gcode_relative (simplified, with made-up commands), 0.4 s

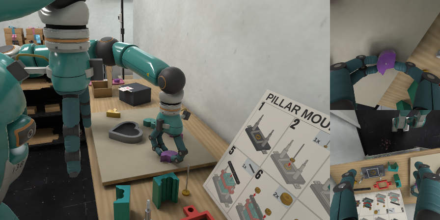R 330 -290 230, 0 0 -100, 0 100 0, 126, tips 0 -75 146, 12 74 147, -12 74 147. L 550 -74 31, 1 0 -100, 47 -88 0, 31, tips 0 26 129, 12 -22 130, -12 -21 131. Base. Camera 375 -671 437, 24 89 -38, 97 -24 5

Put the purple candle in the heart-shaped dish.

T2 G91 G1 X0.1 Y0.0 Z6.0 A0.0 B0.0 C0.0 S14.2
T2 M100 (thumb) 0.0 -3.6 -0.4
T2 M100 (index) 0.0 2.2 -0.2
T2 M100 (middle) 0.0 2.4 -0.3
